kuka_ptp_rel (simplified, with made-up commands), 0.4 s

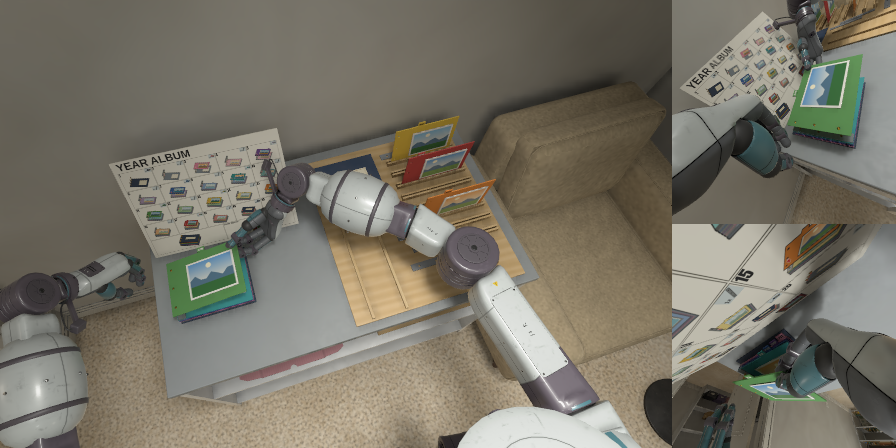R joints 126 -7 -89 47 134 -72 119, 792 413 95, -37 92 -9, -12 -14 -98, 0, tips 22 48 153, 31 64 154, 7 68 154. L joints 136 80 -88 73 117 -74 -50, 729 673 115, 1 -1 -100, -76 65 -1, 12, tips 22 -42 153, 30 -74 155, 6 -75 154. Torso joints 241. Base. Camera 320 239 1080, 43 -9 -90, -22 -98 0

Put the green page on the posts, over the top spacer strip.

R: PTP_REL {A1 0.83, A2 -1.44, A3 -1.51, A4 -1.55, A5 -1.26, A6 -1.63, A7 1.53}
L: GRIP(12.9)
